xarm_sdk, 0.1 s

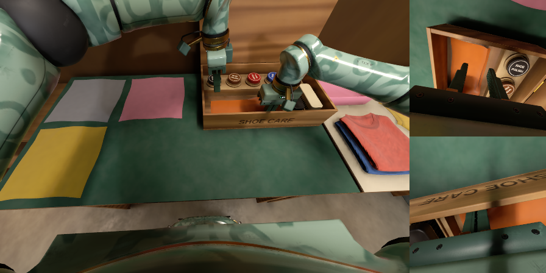R 519 -248 799, -1 0 -100, 0 100 0, 2. L 587 -61 888, -2 -10 -99, 100 -2 -1, 39. Base. Head -3 60. Camera 205 -3 1198, 50 -2 -87, -5 -100 0
right.set_servo_cartesian([519.1, -247.8, 799.2, -179.9, -0.6, -179.9])
right.set_gripper_position(18)
left.set_servo_cartesian([587.0, -60.7, 888.3, -179.3, 5.9, 88.8])
left.set_gripper_position(298)
base.move(0.0, 0.0, 0.0)
head.move(-2.7, 60.1)

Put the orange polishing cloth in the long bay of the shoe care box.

right.set_servo_cartesian([535.1, -247.8, 814.6, -179.9, -0.7, -179.9])
right.set_gripper_position(0)
left.set_servo_cartesian([587.2, -60.7, 887.9, -179.2, 5.9, 88.8])
base.move(0.0, 0.2, 0.0)
head.move(-2.7, 60.0)
